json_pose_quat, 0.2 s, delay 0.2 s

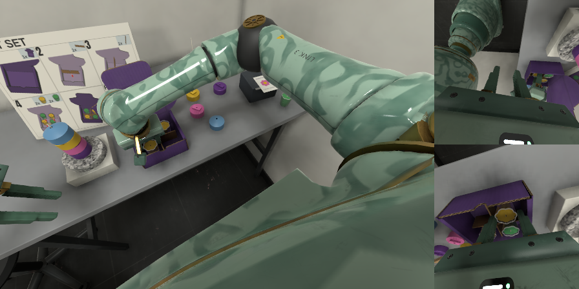R 483 -12 58, 27 -2 -96, 6 100 -1, 46. L 357 192 174, -14 -49 -86, 96 -28 1, 30. Base. Camera 122 -36 518, 45 -28 -85, -53 -85 0
{"right": {"position": [0.483, -0.012, 0.058], "rotation": [0.137, 0.031, 0.990, -0.008], "gripper": 0.046}, "left": {"position": [0.357, 0.192, 0.174], "rotation": [0.160, 0.774, 0.577, -0.207], "gripper": 0.030}, "base": [0.000, 0.000, 0.000]}

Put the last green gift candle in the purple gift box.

{"right": {"position": [0.482, -0.012, 0.063], "rotation": [0.138, 0.032, 0.990, -0.007]}}
